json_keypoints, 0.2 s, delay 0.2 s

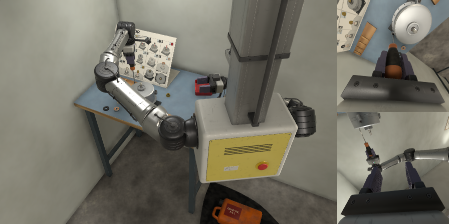R 452 60 1008, -2 100 0, -100 -2 0, 56. L 635 398 1069, 0 0 -100, -100 7 0, 29. Base. Camera -666 279 1922, 72 -3 -69, -9 -100 -4
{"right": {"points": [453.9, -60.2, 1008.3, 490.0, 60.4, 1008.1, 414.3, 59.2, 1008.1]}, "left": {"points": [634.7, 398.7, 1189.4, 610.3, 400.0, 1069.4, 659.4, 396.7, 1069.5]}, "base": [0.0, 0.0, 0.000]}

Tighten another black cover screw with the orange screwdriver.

{"right": {"points": [453.7, -60.1, 1008.1, 489.7, 60.5, 1007.9, 414.0, 59.3, 1007.8]}, "left": {"points": [635.4, 398.2, 1187.4, 624.7, 416.9, 1067.3, 647.3, 378.9, 1067.5]}, "base": [0.2, -0.1, 0.000]}
